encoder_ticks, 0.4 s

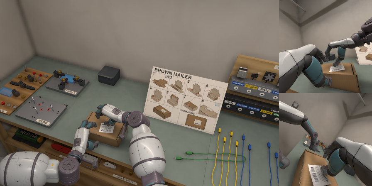R joints 78 22 -45 63 104 -49 -61, 923 4 99, 22 51 -83, 33 76 56, 31, tips 20 32 154, 30 83 154, 6 83 155. L joints 84 32 -87 106 -19 -82 117, 817 9 100, 73 -15 -67, -66 -40 -63, 66, tips 21 -15 153, 30 -101 155, 5 -102 154. Torso joints 473. Base. Camera 201 -334 1009, 72 14 -68, 22 -97 3
2936,2299,1537,2769,3230,1488,1353,31,20,32,154,30,83,154,6,83,155,3008,2407,1059,3259,1830,1116,3380,66,21,-15,153,30,-101,155,5,-102,154,473,0,0,2048

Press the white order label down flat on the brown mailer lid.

2935,2298,1538,2768,3231,1489,1351,29,22,34,153,30,83,155,6,84,155,3077,2437,1024,3278,1978,1232,3233,66,22,-16,153,30,-102,155,5,-102,154,473,0,0,2048
